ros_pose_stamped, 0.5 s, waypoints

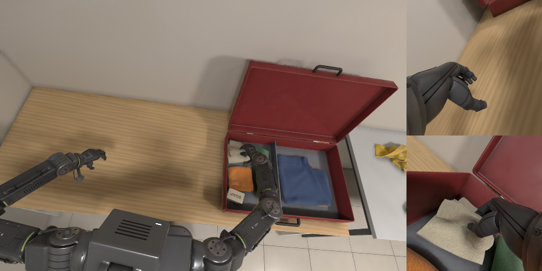R 610 -419 832, 13 20 -97, 97 19 17, 2, tips 15 36 102, 17 53 107, 3 49 106, -11 42 102, -23 43 92. L 419 313 958, 0 0 -100, -82 57 0, 50, tips 12 -8 105, 18 -70 105, 3 -70 105, -11 -71 102, -23 -73 92. Base. Camera 112 -88 1965, 45 -7 -89, 7 -99 12
right_pose: {position: {x: 0.6099, y: -0.4187, z: 0.8321}, orientation: {x: -0.627, y: -0.770, z: -0.122, w: 0.012}}
right_gripper: {position: 0.0024}
right_thumb: {thumb_x: 0.0148, thumb_y: 0.0360, thumb_z: 0.1025}
right_index: {index_x: 0.0171, index_y: 0.0527, index_z: 0.1071}
right_middle: {middle_x: 0.0031, middle_y: 0.0493, middle_z: 0.1061}
right_ring: {ring_x: -0.0106, ring_y: 0.0423, ring_z: 0.1024}
right_little: {little_x: -0.0229, little_y: 0.0429, little_z: 0.0921}
left_pose: {position: {x: 0.4191, y: 0.3129, z: 0.9577}, orientation: {x: 0.463, y: -0.886, z: 0.000, w: 0.000}}
left_gripper: {position: 0.0501}
left_thumb: {thumb_x: 0.0122, thumb_y: -0.0076, thumb_z: 0.1049}
left_index: {index_x: 0.0179, index_y: -0.0702, index_z: 0.1054}
left_middle: {middle_x: 0.0033, middle_y: -0.0703, middle_z: 0.1051}
left_ring: {ring_x: -0.0107, ring_y: -0.0707, ring_z: 0.1023}
left_little: {little_x: -0.0233, little_y: -0.0726, little_z: 0.0917}
base: {forward: 0.0000, left: 0.0000, turn_left: 0.000}

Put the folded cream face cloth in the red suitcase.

right_pose: {position: {x: 0.6037, y: -0.4205, z: 0.8328}, orientation: {x: -0.630, y: -0.770, z: -0.101, w: 0.027}}
right_gripper: {position: 0.0420}
right_thumb: {thumb_x: 0.0117, thumb_y: 0.0088, thumb_z: 0.1041}
right_index: {index_x: 0.0171, index_y: 0.0676, index_z: 0.1042}
right_middle: {middle_x: 0.0036, middle_y: 0.0662, middle_z: 0.1047}
right_ring: {ring_x: -0.0107, ring_y: 0.0632, ring_z: 0.1025}
right_little: {little_x: -0.0237, little_y: 0.0657, little_z: 0.0921}
left_pose: {position: {x: 0.4191, y: 0.3127, z: 0.9577}, orientation: {x: 0.463, y: -0.886, z: 0.000, w: 0.001}}
left_gripper: {position: 0.0500}
left_thumb: {thumb_x: 0.0122, thumb_y: -0.0077, thumb_z: 0.1049}
left_index: {index_x: 0.0178, index_y: -0.0704, index_z: 0.1054}
left_middle: {middle_x: 0.0034, middle_y: -0.0705, middle_z: 0.1051}
left_ring: {ring_x: -0.0107, ring_y: -0.0708, ring_z: 0.1023}
left_little: {little_x: -0.0232, little_y: -0.0720, little_z: 0.0917}
base: {forward: 0.0000, left: -0.0001, turn_left: 0.000}
